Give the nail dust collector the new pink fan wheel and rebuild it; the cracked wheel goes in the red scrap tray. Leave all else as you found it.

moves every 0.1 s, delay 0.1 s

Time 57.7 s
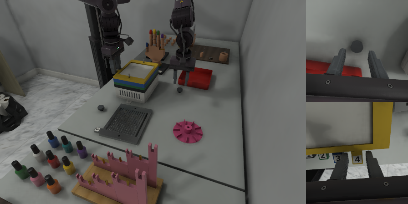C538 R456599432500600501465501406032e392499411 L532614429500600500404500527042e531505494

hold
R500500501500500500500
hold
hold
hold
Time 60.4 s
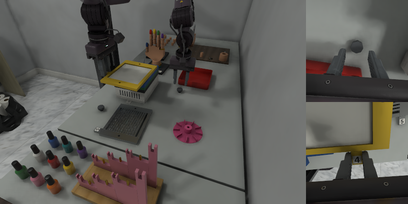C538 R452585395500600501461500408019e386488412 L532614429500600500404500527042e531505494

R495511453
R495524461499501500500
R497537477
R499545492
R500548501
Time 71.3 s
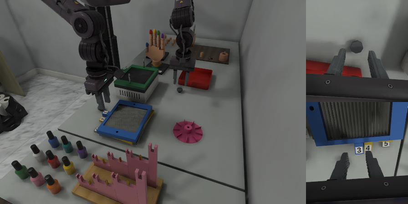C538 R452603382500600501470501405032e392496411 L532614429500600500404500527042e531505494

R506482544
R508492549500501500500
R508498551e504499500
R508500551500501500500
R508500552500502500500
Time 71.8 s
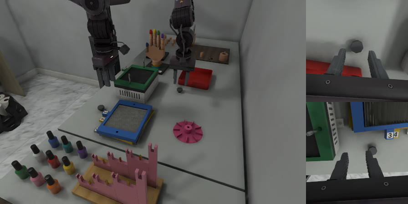C538 R456596407500600500469500405032e390494411 L532614429500600500404500527042e531505494

R508500553
R508499552
R507499550500501500500
R507499549
R507500546501501500500e526503503
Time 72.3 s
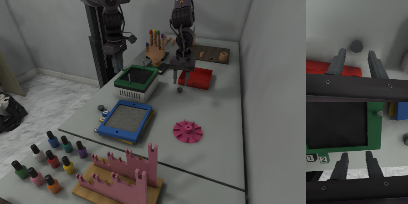C538 R460596435500600500466500406032e398497412 L532614429500600500404500527042e531505494

R506502537e524505504
R504506527500501500500e518507503
R501514515
R500519507
R499520503
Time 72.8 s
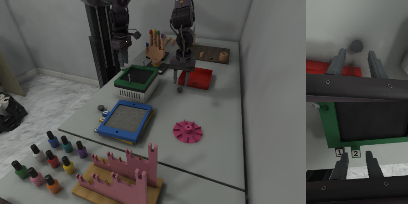C538 R462601450500600500465500406032e407502413 L532614429500600500404500527042e531505494

R500516501
R500509501
hold
R499499501
R499499501500500500468
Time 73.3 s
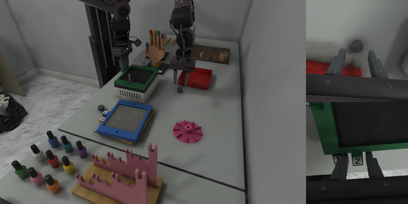C538 R463606450500600500465500406032e408504413 L532614429500600500404500527042e531505494

hold
hold
hold
hold
hold
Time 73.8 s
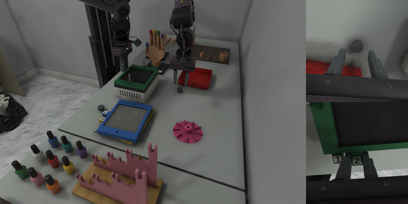C538 R463606450500600500465500406019e408504413 L532614429500600500404500527042e531505494

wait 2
R500488500
R500477500
R499471501
R499469502
R500469501e500478499
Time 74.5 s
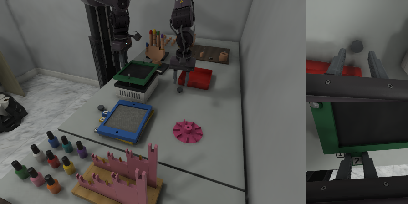C538 R462597450500600500465500406019e405499413 L532614429500600500404500527042e531505494

R500471500e502470501
R500477497e499477501
R499485492e494488500
R498492482e487494498
R496498471500501500500e484497498
